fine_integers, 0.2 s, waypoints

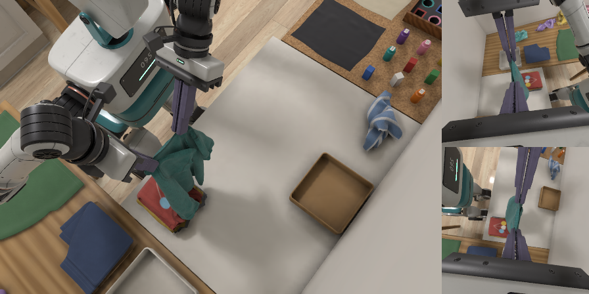R 399 -258 406, 16 23 -96, 99 -10 13, 3. L 409 -159 406, 5 -59 -80, -99 10 -14, 3. Base. Camera 692 -330 1065, -26 25 -93, 85 52 -10
39925,-25762,40610,-22454,-20568,-4225,321,40859,-15894,40646,17547,-20247,7146,273,0,0,0

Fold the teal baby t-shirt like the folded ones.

39622,-27454,40612,-22491,-20608,-4170,0,40652,-17492,40645,17560,-20232,7196,4,-10,-1,0
